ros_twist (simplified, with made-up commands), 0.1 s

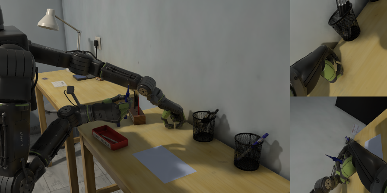R 410 -153 197, 96 22 20, 23 -97 -4, 2, tips 18 33 107, 19 55 109, 6 45 63, -10 43 56, -22 42 51. L 643 -99 0, 6 -2 -100, -91 41 -7, 0, tips 18 -34 106, 19 -55 108, 7 -44 66, -10 -40 59, -21 -40 53. Base. Camera -32 -1092 564, 45 83 -33, 88 -48 -2

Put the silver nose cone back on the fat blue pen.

right_twist: {linear: {x: -0.003, y: 0.007, z: 0.008}, angular: {x: 0.00, y: 0.00, z: 0.00}}
right_gripper: {position: 0.000}
right_thumb: {thumb_x: 0.000, thumb_y: 0.000, thumb_z: 0.000}
right_index: {index_x: 0.000, index_y: 0.000, index_z: 0.000}
right_middle: {middle_x: 0.000, middle_y: 0.000, middle_z: 0.000}
right_ring: {ring_x: 0.000, ring_y: 0.000, ring_z: 0.000}
right_little: {little_x: 0.000, little_y: 0.000, little_z: 0.000}
left_twist: {linear: {x: -0.014, y: -0.008, z: 0.107}, angular: {x: 0.00, y: 0.00, z: 0.09}}
left_gripper: {position: 0.000}
left_thumb: {thumb_x: 0.000, thumb_y: 0.000, thumb_z: 0.000}
left_index: {index_x: 0.000, index_y: 0.000, index_z: 0.000}
left_middle: {middle_x: 0.000, middle_y: -0.001, middle_z: -0.028}
left_ring: {ring_x: 0.000, ring_y: 0.000, ring_z: 0.000}
left_little: {little_x: -0.004, little_y: -0.010, little_z: -0.017}
cmd_vel: {linear: {x: 0.000, y: 0.000}, angular: {z: 0.00}}
